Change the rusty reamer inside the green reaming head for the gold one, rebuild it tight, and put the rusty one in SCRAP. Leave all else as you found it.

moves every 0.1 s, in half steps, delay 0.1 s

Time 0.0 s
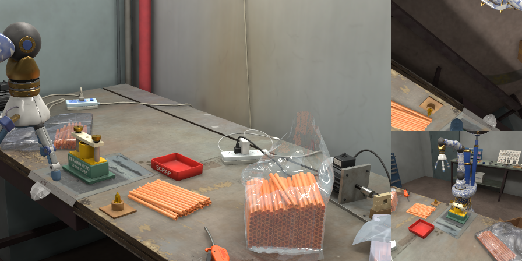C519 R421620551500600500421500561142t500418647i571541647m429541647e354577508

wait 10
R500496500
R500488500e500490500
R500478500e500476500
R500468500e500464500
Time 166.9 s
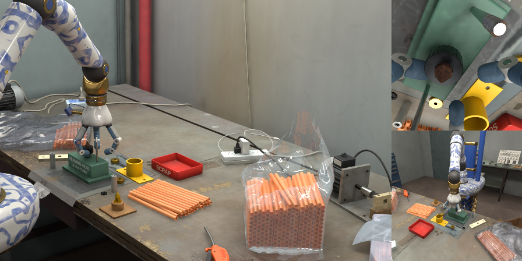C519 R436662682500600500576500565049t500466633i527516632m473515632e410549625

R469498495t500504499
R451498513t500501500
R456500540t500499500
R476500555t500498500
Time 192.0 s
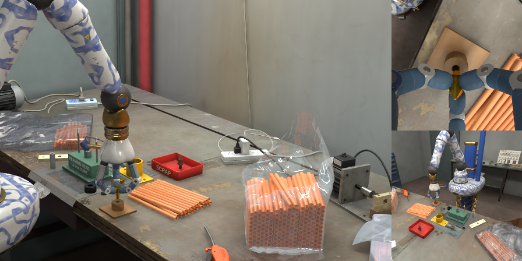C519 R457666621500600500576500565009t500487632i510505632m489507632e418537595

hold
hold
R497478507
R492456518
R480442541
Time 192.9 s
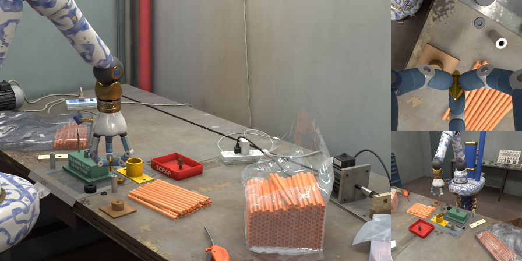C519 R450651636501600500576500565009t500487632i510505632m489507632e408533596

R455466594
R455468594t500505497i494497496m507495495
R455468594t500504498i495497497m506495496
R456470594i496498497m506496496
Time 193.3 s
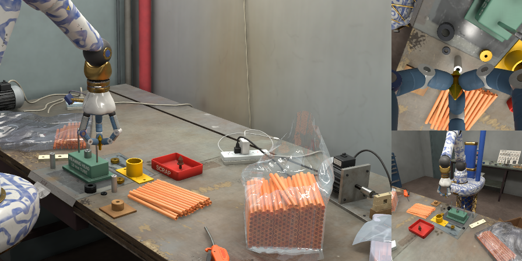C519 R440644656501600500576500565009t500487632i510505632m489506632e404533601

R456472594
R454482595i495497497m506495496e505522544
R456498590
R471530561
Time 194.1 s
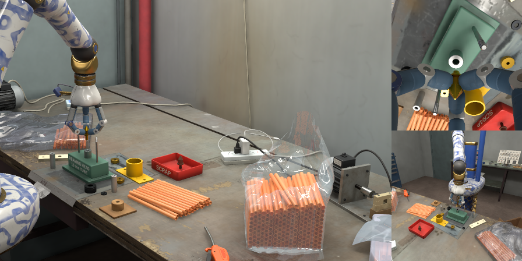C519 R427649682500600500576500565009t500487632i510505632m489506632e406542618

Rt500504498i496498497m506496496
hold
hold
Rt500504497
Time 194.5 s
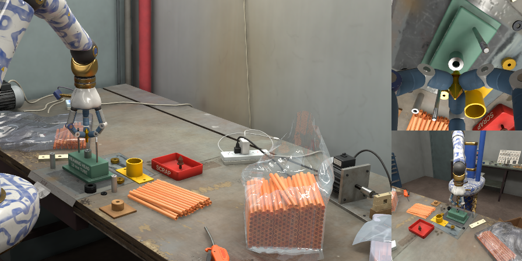C519 R428650682500600500576500565009t500487632i510505632m489507632e406542618

hold
hold
R501500498
R503504499
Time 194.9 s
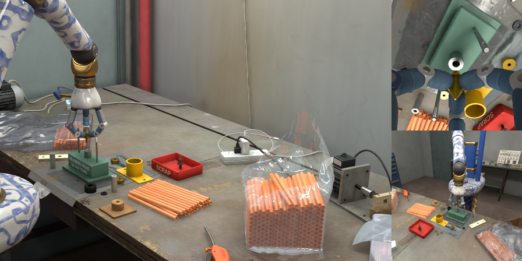C519 R428650682500600500576500565009t500487632i510505632m489507632e406542618

R502508501
R502510501
R500510500
R501510498
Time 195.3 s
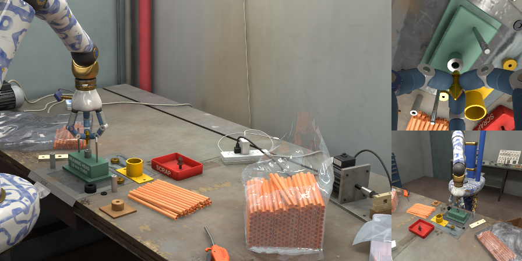C519 R428652682500600500576500565009t500487632i510505632m489507632e407543619

R498512499
R500512500
R500510500
R500510500500502500500
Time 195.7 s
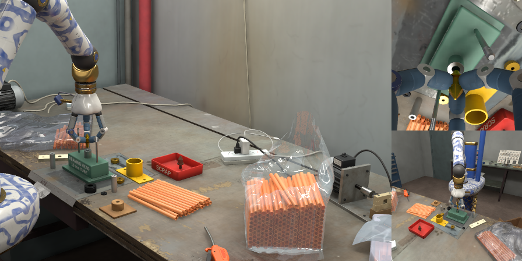C519 R428654682500600500576500565009t500487632i510505632m489507632e407544620

R500510500
R500510500
R501510498
R498512499
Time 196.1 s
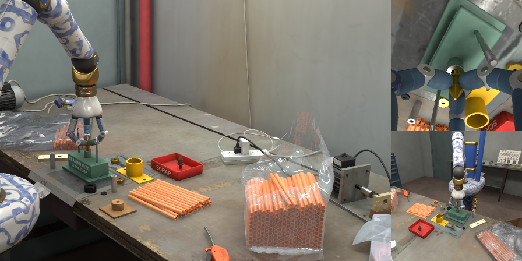C519 R428656682500600500576500565009t500487632i510505632m489507632e408544621

R500512500
R500510500
R500510500
R500510500
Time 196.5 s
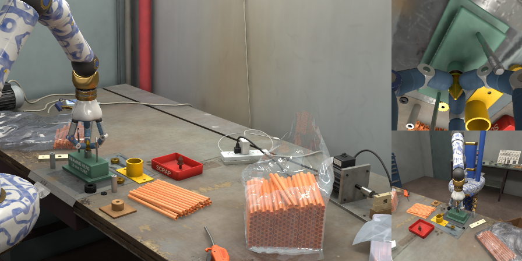C519 R428659682500600500576500565009t500487632i510505632m489507632e408545622

R500508500
hold
R500500500m506495496
Rt500505497i495497497m506494495
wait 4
Rt500504498i496498498m505496497
R500498500t500501499i499499499m501499499
Rt500499500i501500500m499500500
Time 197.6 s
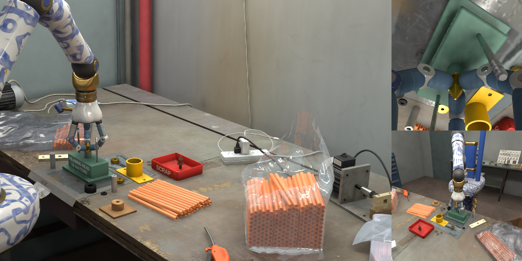C519 R428660682500600500576500565009t500487632i511505632m489506632e408546623

Rt500499500i501501500m499501500
Rt500498500i502501500m499501500
Rt500498500i502501500m498501500
Rt500493500i506504500m494503500
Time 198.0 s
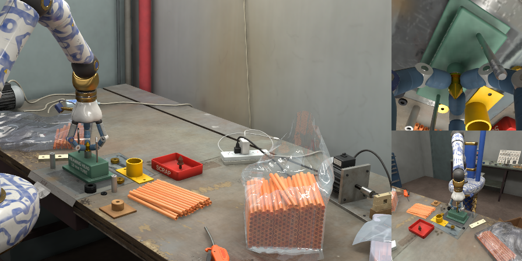C519 R428660682500600500576500565013t500484632i512506632m488508632e408546623

Rt500488501i510507500m489506500
Rt500489501i511507500m490506500
Rt500494500m493504500
hold
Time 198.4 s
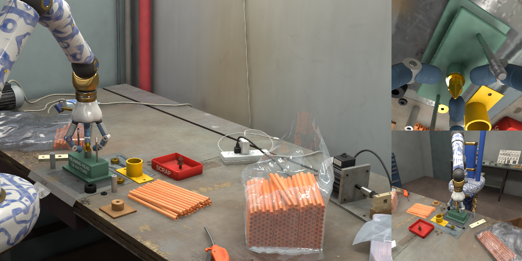C519 R428660682500600500576500565036t500473633i522512632m478513632e408546623

hold
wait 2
R500496500
R500478500
R499454497500496500500
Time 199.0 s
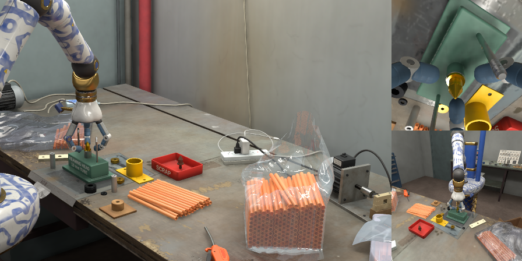C519 R428660682500600500576500565040t500472633i525514632m476514632e408546622

R503430488500488500500
R507420475500476500500
R512440448499452502500
R516472424499428502500
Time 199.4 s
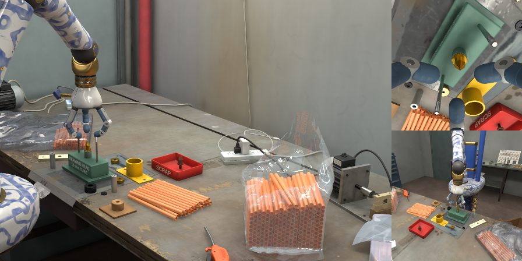C519 R429647680500600501570499571040t500472633i525514632m476514632e406540615

R520510415500418500500
R519540417498420499500
R518562425497426501500
R516574435499436502500
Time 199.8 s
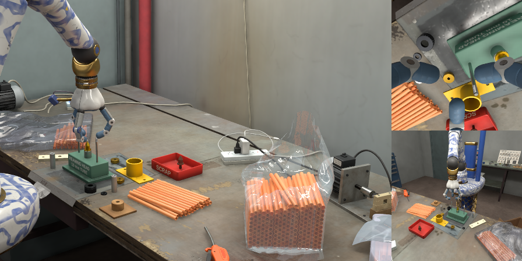C519 R432647663500600500523499597040t500472633i525514632m476514632e407535604

R509582449500450500500
R505584463500466500500
R503572479500480500500
R502552490
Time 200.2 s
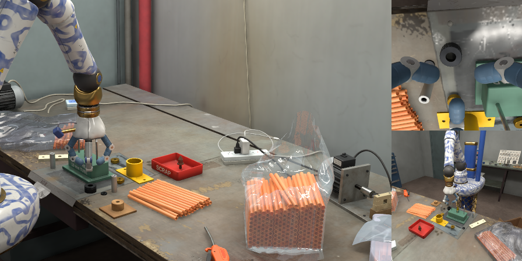C519 R435664652500600500485500599040t500472633i525514632m476514632e415539605

R501526498
R500508500
R500500500
hold
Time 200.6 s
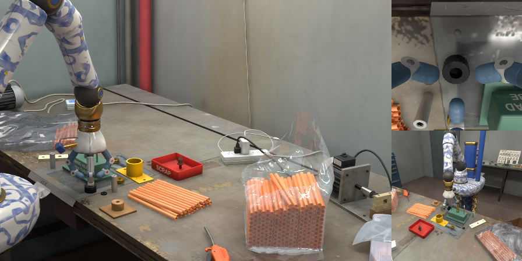C519 R435671651500600500482500598040t500472633i525514632m476514632e418542608

hold
R498518499
R496536498
R498542499
R501532498
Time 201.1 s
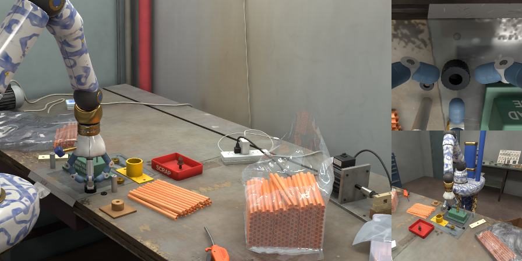C519 R435675651500600500482500598040t500472633i525514632m476514632e419544610

R500518500
hold
hold
Rt500504501i498499501m502499501
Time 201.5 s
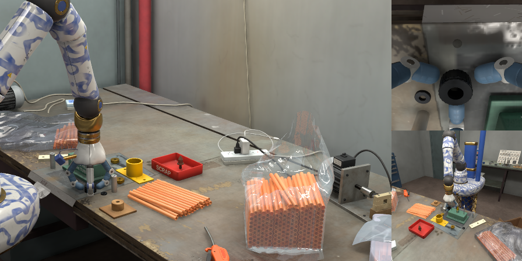C519 R435679651500600500482500598040t500472632i525514632m476514632e421546613

Rt500506501i496498501m504498501
Rt500506500
Ri496498500m504498500
Rt500502500i495498500m504498500
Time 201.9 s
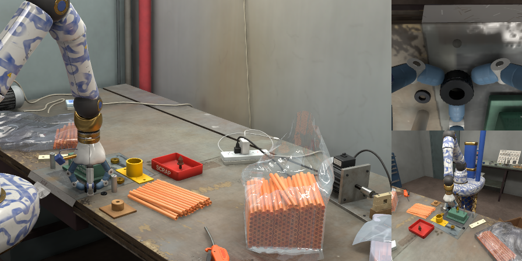C519 R435679651500600500482500598031t500478633i522512633m479512632e421546613

Rt500502500i496498500m502499500
Rt500498500i499500500m501500500
Rt500501499i497498498m504498498
Rt500503497i494496496m507496496
Rt500506497i492495495m509495495
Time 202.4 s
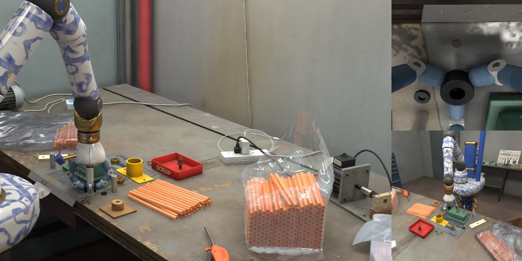C519 R435679651500600500482500598028t500478632i519511632m481511632e421546613

Rt500505497
R501494498
R500486500m507496496
R500480500
R500480500
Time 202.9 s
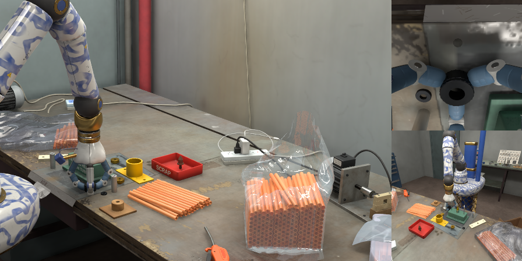C519 R435678651500600500482500598026t500479631i519510632m482510631e420546612

R500486500
hold
hold
hold
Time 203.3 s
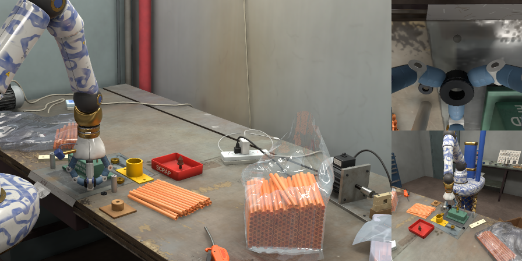C519 R435675651500600500482500598026t500479631i519510632m482510631e419544611

R500476500
R499450502
R499424508500506500500
R496408518500512500500
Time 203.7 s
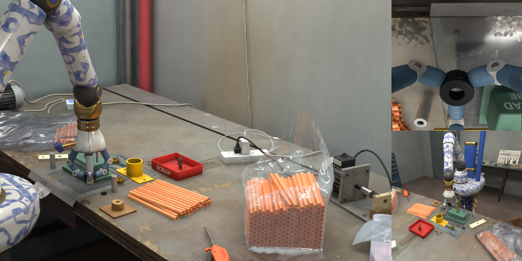C519 R434669651500600500483500598026t500479631i519510632m482510631e417541608

R494402534498524499500
R489408550497538501500
R485424570499552502500
R483442584500564500500
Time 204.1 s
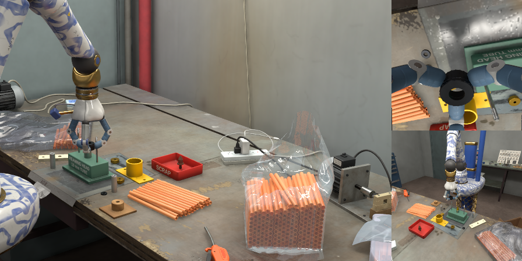C519 R433649659500600500504500600026t500479631i519510632m482510631e408535602

R481458594500570500500
R481474594500570500500
R484506572500556500500
R490536544500536500500
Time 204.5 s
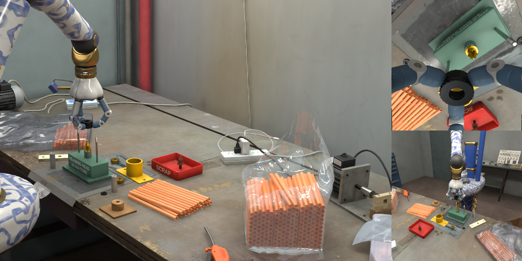C519 R429641678500600499551501586026t500479631i519510632m482510631e406538611

R496542520
R499528506503504499500
R500514500
hold
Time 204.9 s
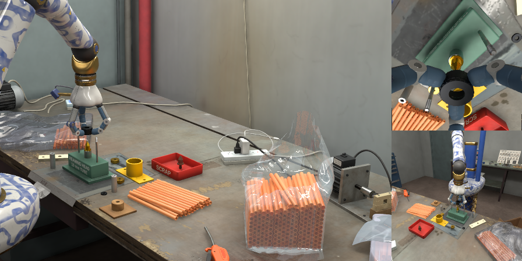C519 R428649682500600500560500580026t500479631i519510632m482510631e407542617

R501500498
hold
hold
hold
R500510500
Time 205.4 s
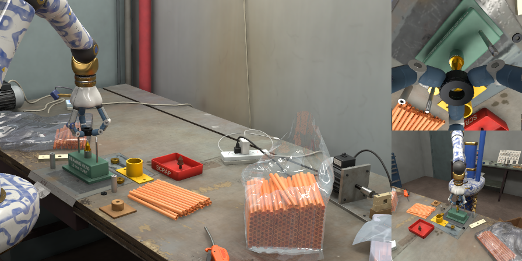C519 R428649682500600500560500580026t500479631i519510632m482510631e407542617

R500524500
R500534500t500504498m507495496
R500536500
R498532499
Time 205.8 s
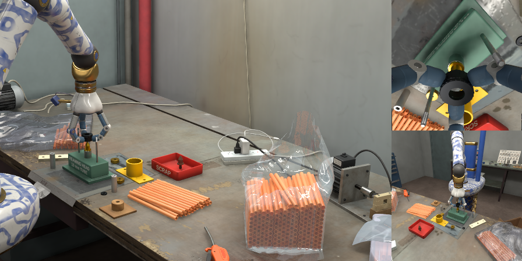C519 R428654682500600500560500580026t500479631i519510632m481510631e408543619

R498528499
R500516500
hold
R500500500
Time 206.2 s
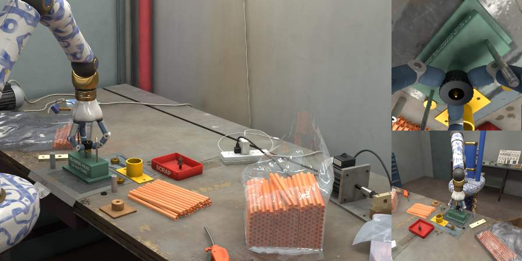C519 R428659682500600500560500580026t500479631i518510632m481509631e409546622

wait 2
R501502498
R501504498
R500508500
R500510500
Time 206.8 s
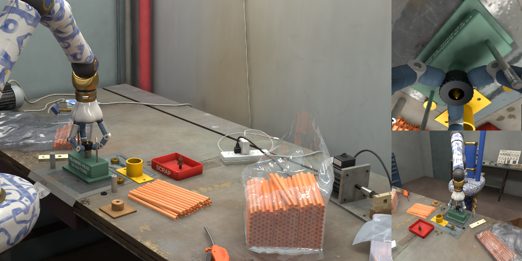C519 R428660682500600500560500580026t500479631i518510632m481509631e409546622

R500510500
R500510500
R500508500
hold
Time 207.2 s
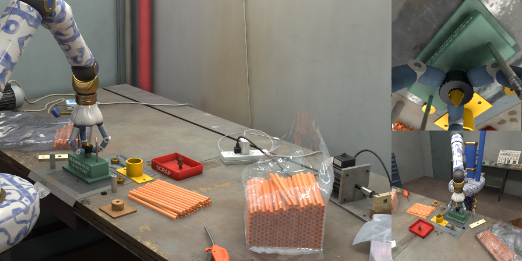C519 R428662682500600500560500580026t500479631i518510631m481509631e410547623

R498500499
hold
hold
R498500499500508500500i494495496
R498500499500522500500
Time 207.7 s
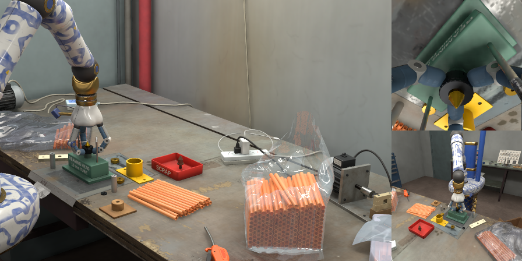C519 R428662682500600500560500580026t500479631i518510631m481509632e410547623

R498500499500552500500
R498500499500574500500
R498496499500558500500
R500494500
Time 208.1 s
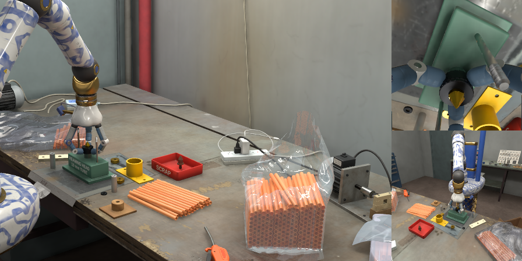C519 R428662682500600500586500552026t500479631i519509631m481510632e407547624

hold
hold
R500498500
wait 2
R498498499
R500500500
hold
R500498500
hold
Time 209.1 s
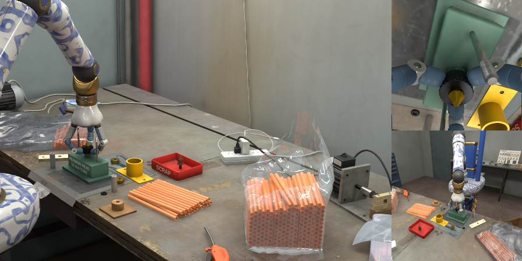C519 R428662682500600500588500548026t500478632i519509632m481510632e407547625

Rt500503499i495497498m505496497
R498496499t500501499i498499499m502499499
R498496499500496500500t500499500i501500500m499500500
R497498501500484500500t500499500i501501500m499501500
R500500500500474500500t500498499i502501499m499501499
R500502500500472500500t500497499m499501499
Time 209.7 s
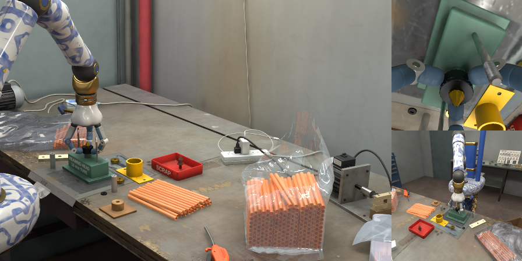C519 R428662682500600500584500554030t500477632i520510632m479511632e407547624

R500502500500476500500t500494500i505503500m495503500
R500500500500486500500t500493501i506504501m493505501
Ri505504501
hold
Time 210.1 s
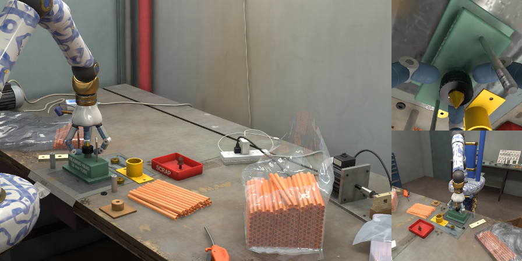C519 R428662682500600500576500565042t500470632i525513632m475514632e408547624

Ri502502500m499501500
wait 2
R521500492
R543500486
R548500495
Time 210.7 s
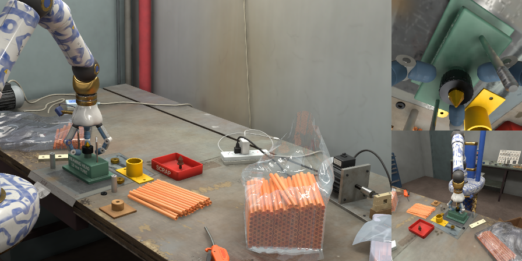C519 R429662681500600500576500565047t500469632i528516632m473516633e409547624

R536500507
R517500512
R500500511
R480498506
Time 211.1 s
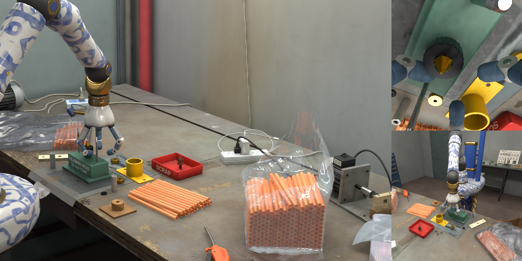C519 R437662682500600500576500565047t500469632i528516632m473516633e412549624

R465500504
R459498515
R465500530t500501500
R485500539
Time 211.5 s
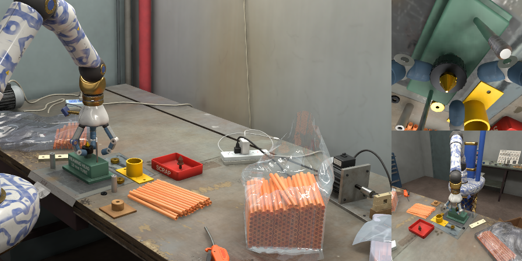C519 R431662683500600500575500566048t500467633i528516632m473516633e410548624

R500500539t500503499
R495500522t500504499
R484500502
R489498471t500503499
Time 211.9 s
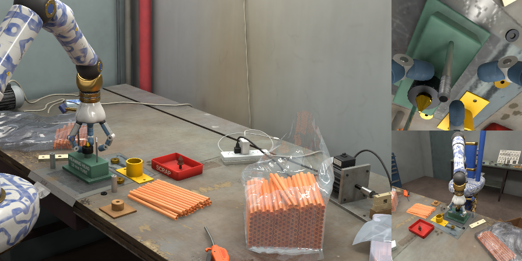C519 R429662690500600500576500565048t500467633i528516632m473516633e409551628

R507498449t500499500
R535498450t500499500
R550500470
R541500496
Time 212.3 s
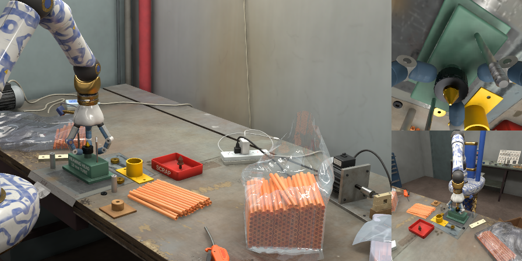C519 R430662682500600501576500565047t500469632i528516632m473516633e409547624

R520500513
R492500514
R471500507
R460498515
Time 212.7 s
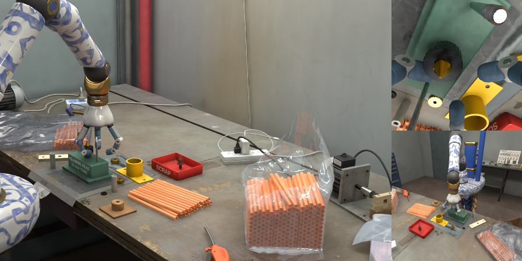C519 R435662682500600500576500565047t500468633i528516632m473516633e412549624

R465500530
R484500541
R499500541t500503499
R494500524t500504499
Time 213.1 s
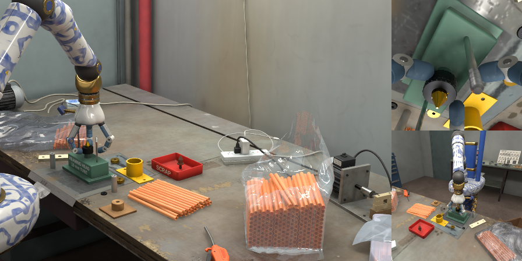C519 R429662687500600500576500566049t500466633i528516632m473516633e409550627

R485500500
R489498469t500503499
R507498449t500499500
R534498452t500499500
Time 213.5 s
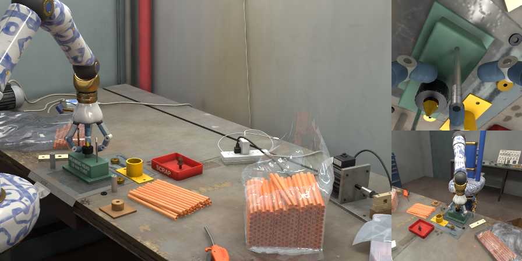C519 R427662687500600500576500565046t500470632i528516632m473516633e408549627

R550500470
R541500496
R518500514
R490500513
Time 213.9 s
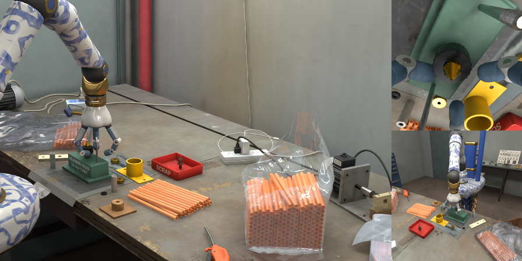C519 R435662681500600500576500565047t500469632i528516632m473516633e411548623

R471500507
R462500518
R467498531
R485498539
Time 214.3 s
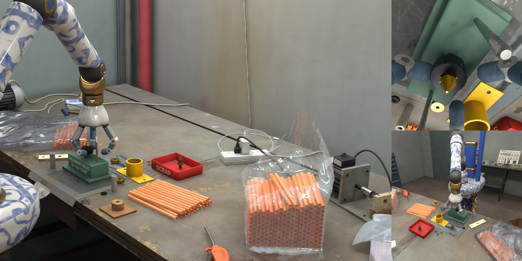C519 R431662683500600500575500566048t500467633i528516632m473516633e410548625

R499500541
R496500529t500504499
R487500510t500505498
R483498484t500503499
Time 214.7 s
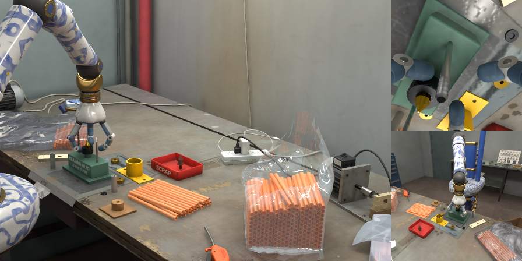C519 R429662690500600500576500565048t500467633i528516632m473516633e409551629

R488498467t500500501
R500498461t500499501
R508500462
R506500476t500499500
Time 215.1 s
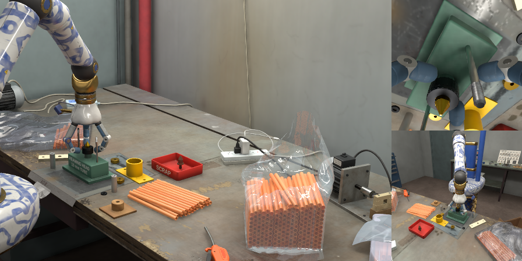C519 R427662685500600500576500565046t500469633i528516632m473516633e407548626

hold
hold
hold
hold
R523500493
